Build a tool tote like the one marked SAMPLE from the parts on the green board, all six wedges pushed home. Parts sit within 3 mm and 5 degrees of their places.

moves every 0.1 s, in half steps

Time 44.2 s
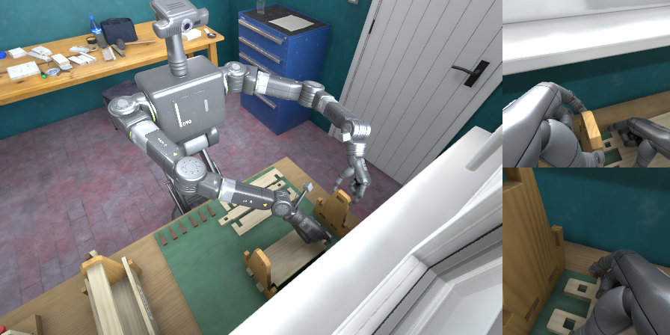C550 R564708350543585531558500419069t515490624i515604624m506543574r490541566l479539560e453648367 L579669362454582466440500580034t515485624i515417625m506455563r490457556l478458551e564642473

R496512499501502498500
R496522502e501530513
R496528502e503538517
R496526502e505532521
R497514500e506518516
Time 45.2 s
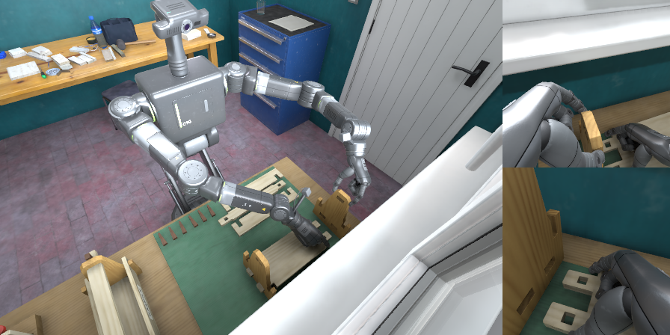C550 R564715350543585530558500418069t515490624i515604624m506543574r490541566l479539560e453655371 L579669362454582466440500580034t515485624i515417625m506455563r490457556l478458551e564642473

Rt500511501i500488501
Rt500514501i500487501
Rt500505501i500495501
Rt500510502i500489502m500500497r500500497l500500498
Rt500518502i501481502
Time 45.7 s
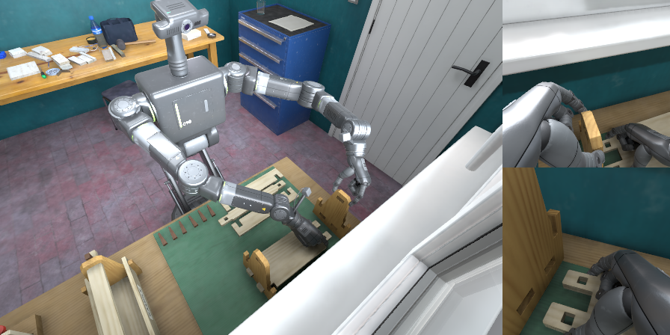C550 R564715350543585530558500418056t516497625i515594626m506544573r490541565l479539559e453655371 L579669362454582466440500580034t515485624i515417625m506455563r490457556l478458551e564642473

Rt500520501i501480501m500500497r500500497l501500497
Rt500521501m500500497r500500497
Rm500500497l501501498
Rm500500497r500500497l500500498
R494500501m500500497r500500497l500500498
R494498501501500498500
R493494500502500497500m500500497r500501497l500501498 L496496499
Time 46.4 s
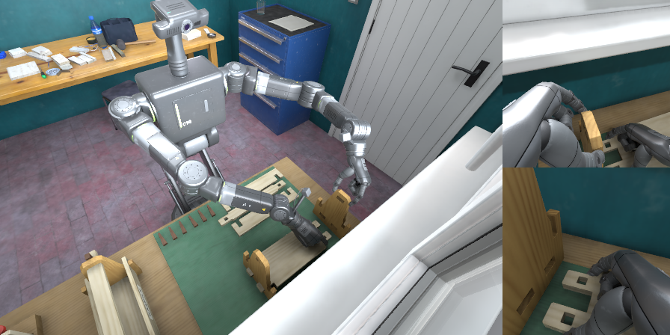C550 R564715350544585530558500418056t516498625i515593626m506544567r490540559l479540554e453655370 L579669362454582466440500580034t515485624i515417625m506455563r490457556l478458551e564642473

R490488498503500495500 L491496496
R486482495505500493500m500500497r500501498l500501498 L484496491
R486478495505500493500 L479496488
R486478495505500493500m500501498r500501498l500501498 L476496486
R488478496506498492500 L474498484498500499500
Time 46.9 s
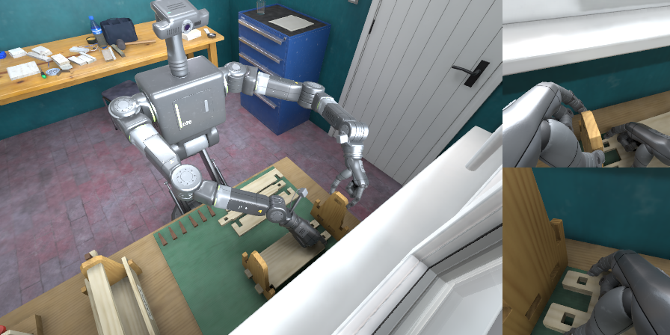C550 R562712349547582533558500418056t515498625i515593626m506544563r490542557l479541552e449655365 L576669360454582466440500580034t515485624i515417625m506455563r490457556l478458551e564642472

R488478496506498492500 L478500487
R490484498 L484506491
R493488500502500497500 L494508498499500502500
L508508510494500508500
L521506519489500512500
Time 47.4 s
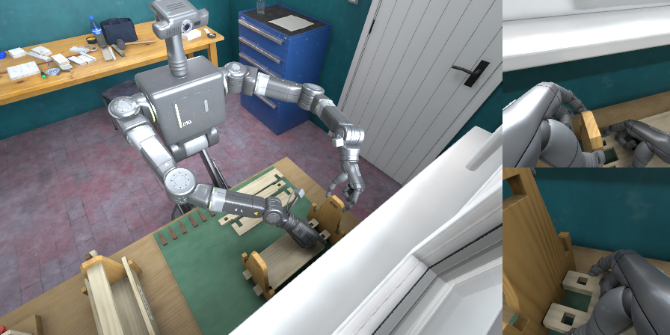C550 R561708348551579536558500419056t515498625i515593626m506545563r490542556l478542551e445655362 L573670358452580464440500580034t515485624i516417625m506455563r490457556l478458551e564644471

L530508523487500518500
L532508525487500518500
L527508521489500516500
L518506515492500511500
L507504507495500507500e499502504
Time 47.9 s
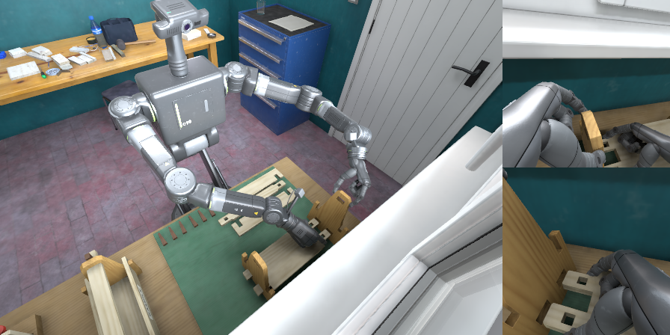C550 R561709348550579536558500419056t515498625i515593626m506545563r490542556l478542551e445655362 L580671363443569457440501580034t516486624i516417625m506455563r490457556l478458551e563649476

Le500496500
hold
hold
R499496502
R503492502501502498500
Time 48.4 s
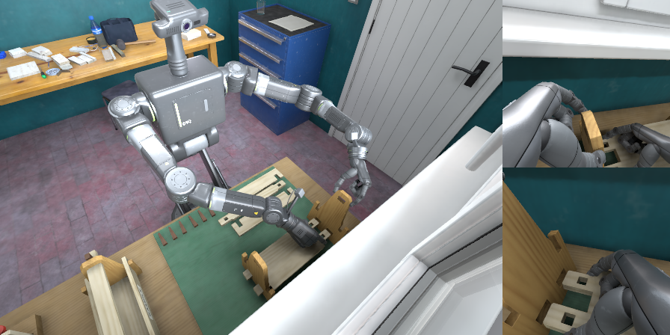C550 R561708348551578536558500419056t515498625i515593626m506545563r490542556l478542551e446655363 L581672364441568456440501580035t516486624i516417625m506455563r490457556l478458551e563648476

R505492503
R504496505
R502498504
R502498504
R499500504499500502500
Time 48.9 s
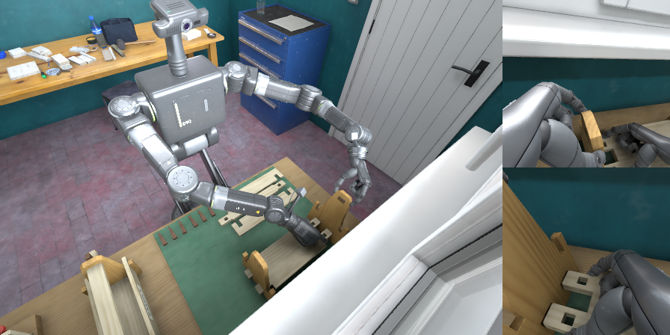C550 R563708349551578536557500418056t515498625i515593626m506545563r490542556l478542551e447655364 L581672364441568456440501580035t516486624i516417625m506455563r490457556l478458551e563648476

R498504503
R497504500496500502500t502520501i500481501r499501500
R496504499 L494500498501500498500
R497504500499500502500 L487498494503500495500
R499506502 L481494489507500490500
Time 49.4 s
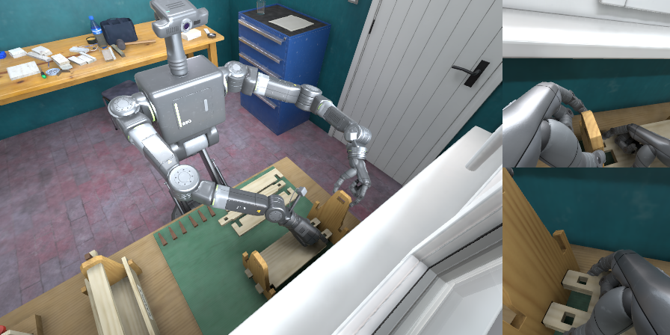C550 R563709349550580535558499418056t516498625i515594626m506545563r490543556l478542551e448655365 L580671363443570456440501580034t516486624i516417625m506455563r490457556l478458551e563648476

R500504503 L478494487509500491500
R502504504 L481496489507500493500
R503504507 L486498492505500493500
R503502507 L489498495503500495500
Lt500479496
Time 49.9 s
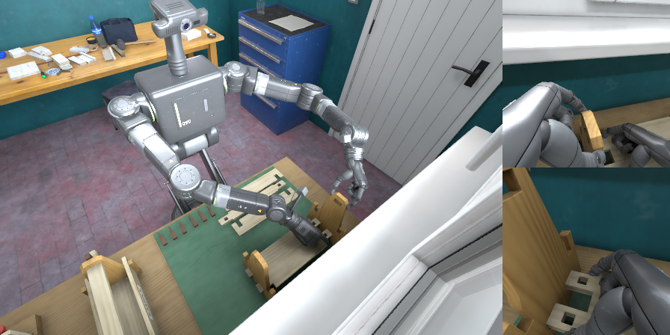C550 R564709350550580535558499418056t516498625i515594626m506545563r490543556l478542551e449655366 L577671360447575460440501580034t516486624i516417625m506455563r490457556l478458551e564646474

R499502504
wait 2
Rt501515501i501486501
Rt500505501i500495501
Rt500499500i500501500
Rt500499500i500501500
Rt500498500i500501500
Rt500498500i500502500
L497500500501500498500
hold
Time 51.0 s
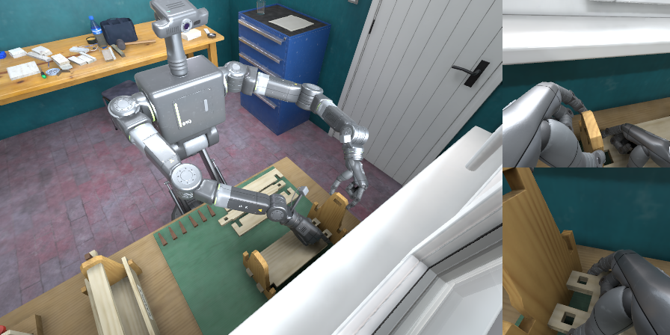C550 R564709350549580534558499418062t516494625i515598626m506545563r490543556l478542550e450655366 L577671361447575460440501580034t516486624i516417625m506455563r490457556l478458551e564645474

hold
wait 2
R494496498
R488488496
R474476492500500500500
R457468492499500502500
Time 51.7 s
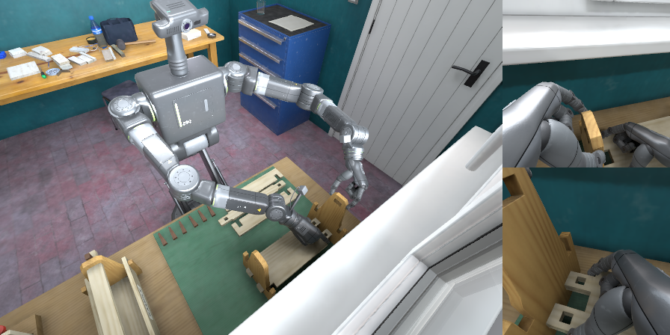C550 R562707350549580534558500418062t516494625i515598626m506545563r490543556l478542551e447654363 L577671360448575460440501580035t516486624i516417625m506455563r490457556l478458551e564645474

R433468497495500507500
R412472507493498510500i499501500m500499502r500499502l500499501e424474437
R395478517491498513500t499499500i500502500m500499506r500498504l500499503e416474439
R383484523491498516500t499498500m500498507r500499503l501498506e413476446
R380486525491498516500i500501500m500499507r500499506l500500504e413478456
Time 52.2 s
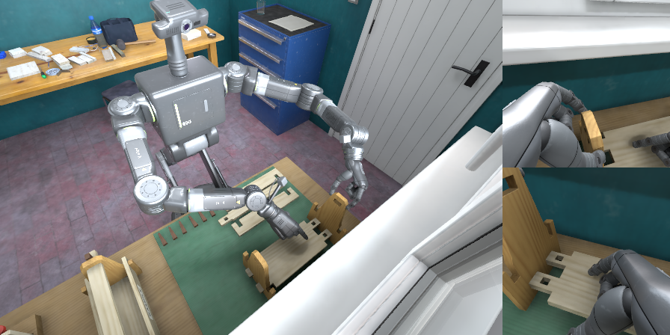C550 R539701351542586529558499418063t515493625i515600625m506543568r490541559l478540554e427648348 L577671360448575460440501580034t516486624i516417625m506455563r490457556l478458551e564645474

R380486525489498516500i500501500m500500506l500500502e418476464
R378488527489498516500m500501504r500499505l500500502e419476470
R378490527490498518500e424474476
R380488525490498518500r500500502
R381488524490498518500m500500501l501500502
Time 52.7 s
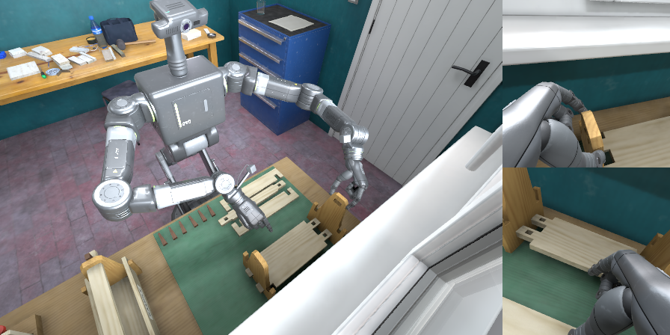C550 R508698358530593520558499419064t515493624i515600626m506543574r490540565l478540557e405642341 L577671360448575460440501580034t516486624i516417625m506455563r490457556l478458551e564645474

R380488525489498519500r500500501
R382490525490498518500e431474493
R391498523491498516500l500499501e436478497
R403506520492498514500
R431522515495498511500
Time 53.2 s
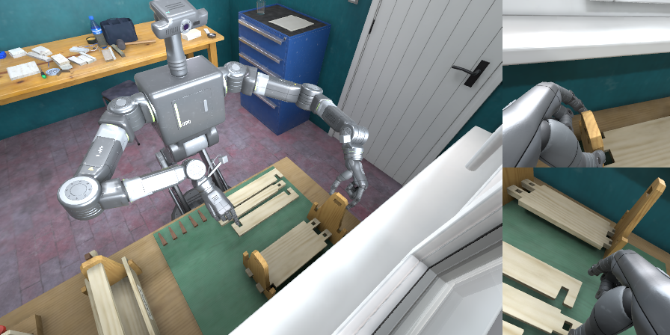C550 R479697363517598512559499419064t515493624i515600626m506543574r490540566l478539559e388637339 L577671360448575460440501580034t516486624i516417625m506455563r490457556l478458551e564646474

R458536507497498508500
R482534505
R493524503499500502500
R499512502 Lt499479497
hold
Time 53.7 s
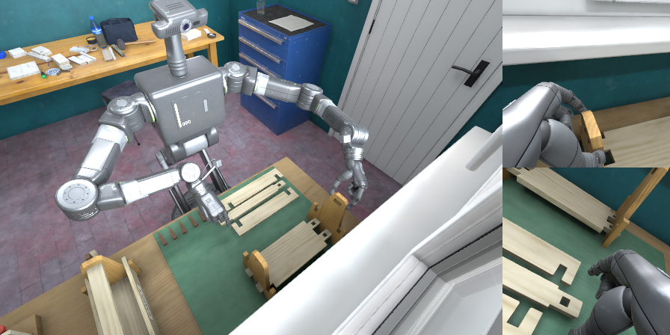C550 R474704364514598510560500420064t515493624i515600626m506543574r490540566l478539559e385641340 L577671360448575460440501580034t516486624i516417625m506455563r490457556l478458551e564645474

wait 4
R500500500
hold
hold
R499498502
hold
Rt500503500i500499500
Rt500508500i500494500
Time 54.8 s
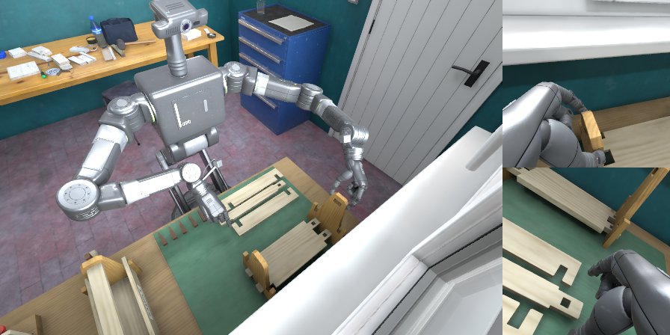C550 R474704364514599510560500420061t515494625i515597626m506543574r490540566l478539559e385641340 L577671360448575460440501580035t516486624i516417625m506455563r490457556l478458551e564645474

R497500500t500511500i500491500
R497504500t500511500
R497506500t500511500
R500506500t500511500i500495499
R500506500t500510500i500491500
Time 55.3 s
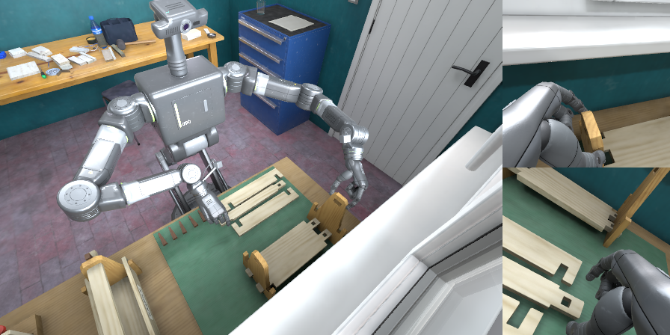C550 R474706364514599510560500420038t515512625i515587626m506543574r490540566l478539559e385642340 L577671360448575460440501580035t516486624i516417625m506455563r490457556l478458551e564645474

R499506502t500503500i500491500
R499504502t500502500i500491500
R499504502t500502500i500496500
R497504500i500497500
R497506500t500499500i500497500
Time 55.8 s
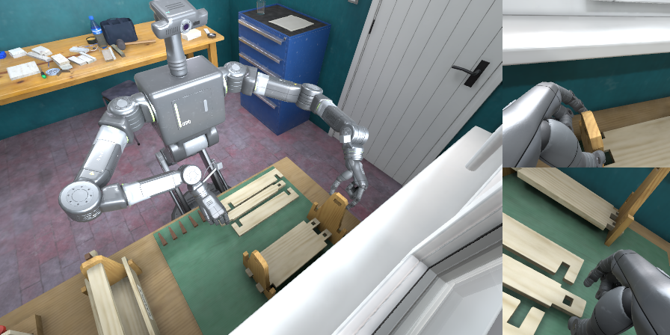C550 R474708364514599510560500420029t515516625i515577626m506543574r490540566l478539559e385643340 L577671360448575460440501580035t516486624i516417625m506455563r490457556l478458551e564645474

R497506500t500504499i501493499m500500499r500500499l501500499
R499506502t500502500i500499500m500501500r501500500l501500500e504500501
R499506502m500501500r501500500e506496499
R497504500r500500501e503498500
R497506500r499500500
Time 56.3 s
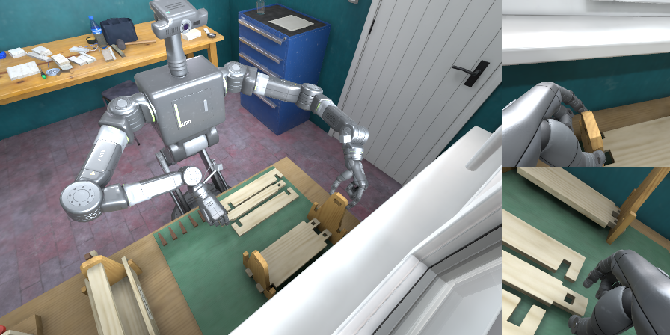C550 R474709364514599510560500420027t515518625i515576626m506544574r490540566l479539559e386643340 L577671360448575460440501580035t515486624i516417625m506455563r490457556l478458551e564645474

R500506500m500499500
R500510500
R499518502
R496522502
R497518500
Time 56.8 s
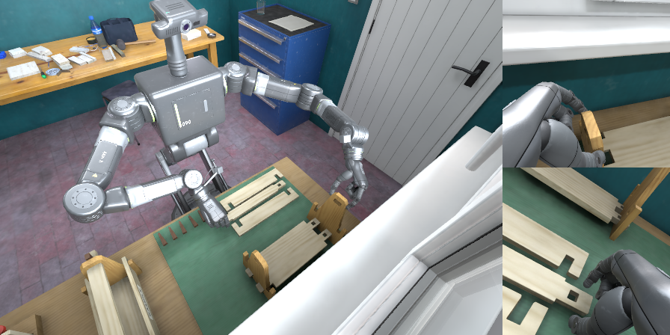C550 R474714364514599510560500420027t515518625i515576626m506543574r490540566l479539559e386646341 L577671360448575460440501580035t515486624i516417625m506455563r490457556l478458551e564646474

R497512500
R500506500
R500502500
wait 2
Rt500506500i500492500
Rt500512500i500487500
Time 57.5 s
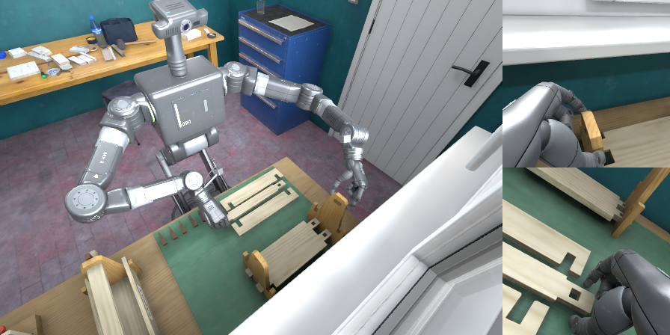C550 R474715364514599510560500420026t515518625i515575626m506543574r490540566l479539559e386647341 L577671360448575460440501580035t515486624i516417625m506455563r490457556l478458551e564645474

Rt500513500i501486500
Rt500507499i501492499
Ri501493498
Rt501511497i502486496m500500498r500501498l500500498
Rt502519494i503480493m500500497r500500497
Rt502521493i503479492m500500497l501500497
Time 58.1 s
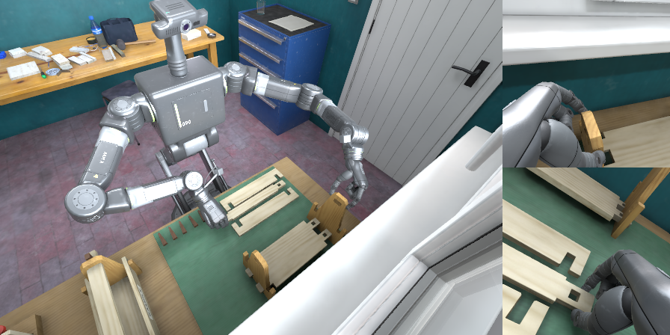C550 R474715364514599510560500420012t515526625i516564626m506543572r490540564l479539558e386647341 L577671360448575460440501580035t515486624i516417625m506455563r490457556l478458551e564646474

Rt502522493i503479492m500500497r500500497
Rm500500497r500500497l501501497
Rt502521494m500500497
R497496500m500500497r500500497l500500498
R492494497m500500497l500500498
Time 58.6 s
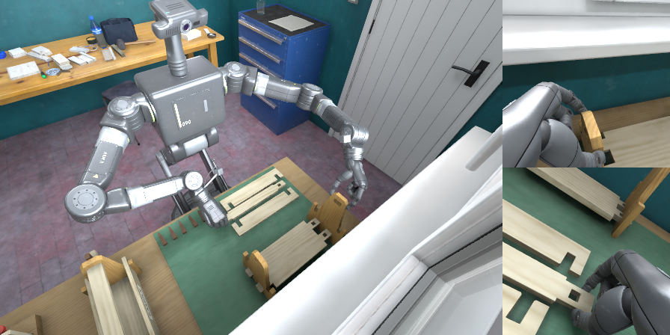C550 R474715364514599510560500420012t515526624i515563625m507543568r490540560l479540554e386647341 L577671360448575460440501580035t515486624i516417625m506455563r490457556l478458551e564646474

R484494491
R472494480m500500497r500501497l500501498
R456496469
R444496461e431476511
R436498455m500501498r500501499l500501499 L499500502500500500500
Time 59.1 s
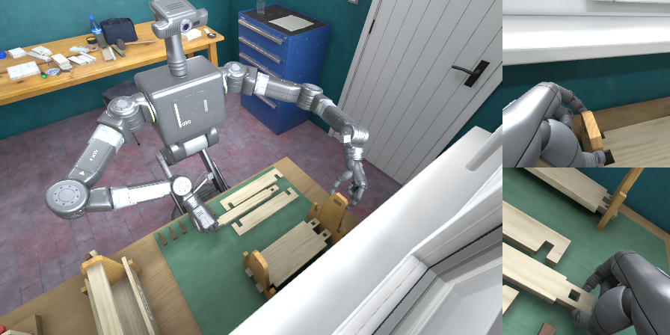C550 R464714357514599510560500420012t515526624i515563625m507544564r490541557l478541552e375644342 L577671360448575460440501580035t515486624i516417625m506455563r490457556l478458551e564645474

R434498451
R431498452
R436498452m500501500r500501499
R441500456
R449500464
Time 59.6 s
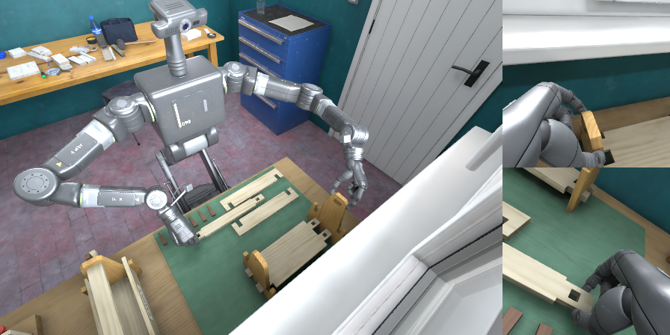C550 R448715345514598510560500420013t515526624i515563625m507545563r490542556l478541551e354639349 L577671360447575460440500580035t515486624i516417625m506455563r490457556l478458551e564645473

R461500472
R477502484
R487502494
hold
hold
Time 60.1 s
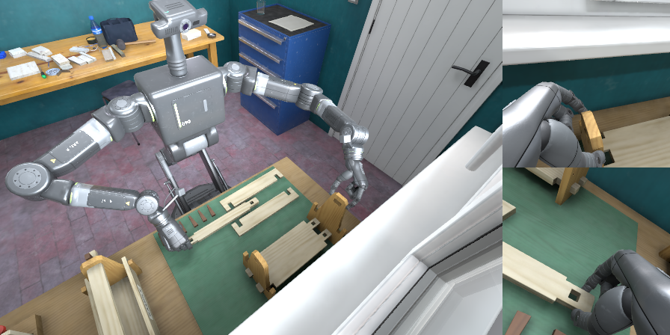C550 R443715342514598510560500420013t515526624i515563625m507545563r490542556l478541551e348638353 L577671360447575460440500580035t515486624i516417625m506455563r490457556l478458551e564645473

hold
hold
Re505492496
R502498501
R502498501
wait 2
Rt501511497i502489497
Rt500499500i500499500
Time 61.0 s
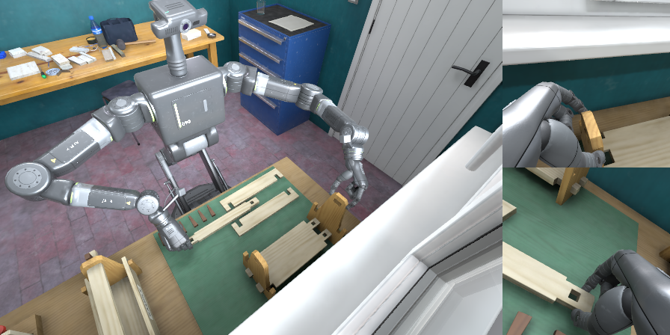C550 R444715342514598510560500420014t515526624i515564626m507545563r490542556l478541551e349637352 L577671360447575460440500580035t515486624i516417625m506455563r490457556l478458551e564645473

Ri500501500
Rt500499500i500502500
Rt500499500i500502500
Rt500498500i500502500
Rt500492500i500510500m500498503r500500503l500500502
Rt500487500i500515499m500499506r500499504l500499503
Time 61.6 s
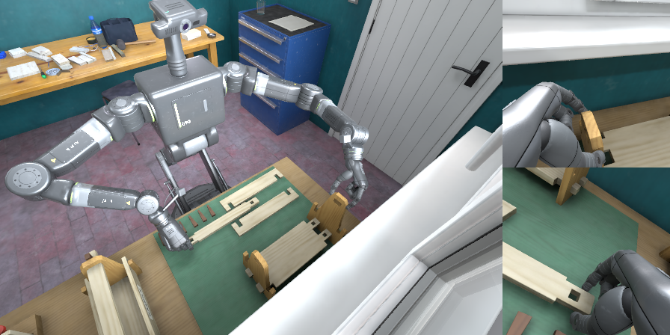C550 R444715342514598510560500420023t515520625i515571626m507544565r490542557l478541552e349637352 L577671360447575460440500580035t515486624i516417625m506455563r490457556l478458551e564645473

Rt500490500r500498508l501498506
Rt500495500i500506500m500500506
Rt500501500i500500501m499500506l500500503
Ri500498500r500500502l500500502
Rr500500502l500500502
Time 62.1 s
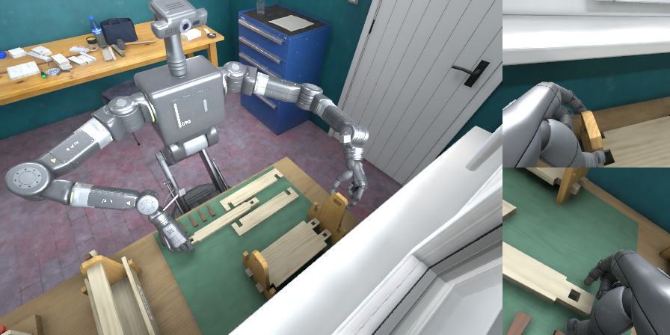C550 R444715342514598510560500420033t515514625i515579625m506544574r490540565l479540558e349637352 L577671360447575460440500580035t515486624i516417625m506455563r490457556l478458551e564645473

Rm500500501
R500492500t500501500
R500484503
R509478509
R522474518
R541476532
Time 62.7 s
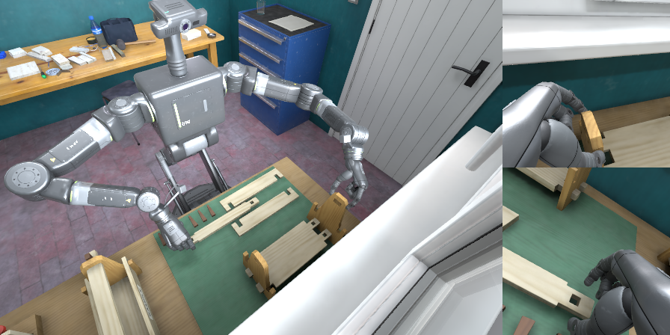C550 R446712343514598510560500420032t515514625i515579625m506544574r490540566l479540559e350636352 L577671360447575460440500580035t515486624i516417625m506455563r490457556l478458551e564645473

R560484547500502500500
R576490558
R584494564e609520459
R583494563e612518466
R576496558e608516475
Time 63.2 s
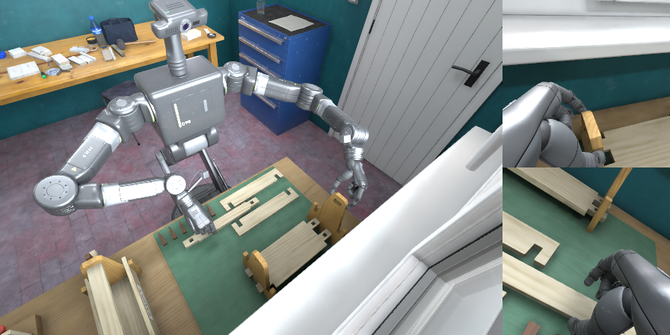C550 R465709357514599510559500419032t515515625i515579625m506544574r490540566l479540559e373640342 L577671360447575460440500580035t515486624i516417625m506455563r490457556l478458551e564645473

R560498547500502500500
R540498533
R519498518 L496500502
hold
R499496502
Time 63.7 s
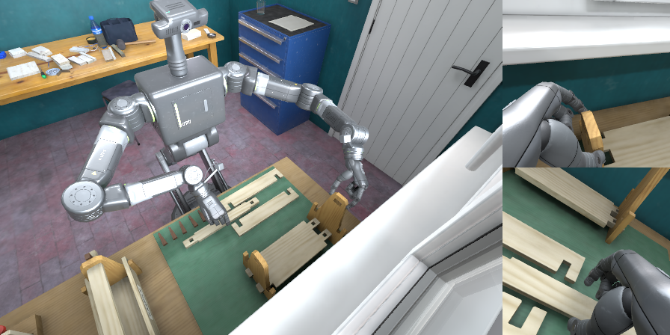C550 R475709364514599510558500419032t515515625i515579625m506544574r490540566l479540559e387643340 L577671361447575460440500580034t515486624i516417625m506455563r490457556l478458551e564645474

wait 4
R498498499
hold
hold
hold
R497502500
R497504500
